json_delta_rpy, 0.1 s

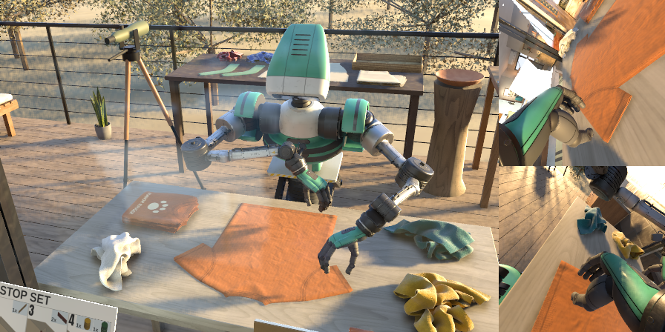R 324 111 869, 1 0 -100, 14 99 0, 36, tips 15 21 125, 21 72 125, 4 72 125, -12 73 122, -28 75 109. L 650 235 868, 30 -3 -95, -13 99 -7, 44, tips 15 -18 124, 21 -76 125, 4 -76 125, -12 -77 122, -27 -79 109. Base. Camera 1736 356 1733, -85 -29 -45, -31 95 -4

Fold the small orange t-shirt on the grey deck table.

{"right": {"position": {"x": -4.4, "y": 8.4, "z": -7.1}, "rotation": {"roll": 0.1, "pitch": 0.1, "yaw": 1.7}}, "left": {"position": {"x": 1.3, "y": 1.1, "z": -7.5}, "rotation": {"roll": -0.1, "pitch": -0.5, "yaw": -2.1}}}
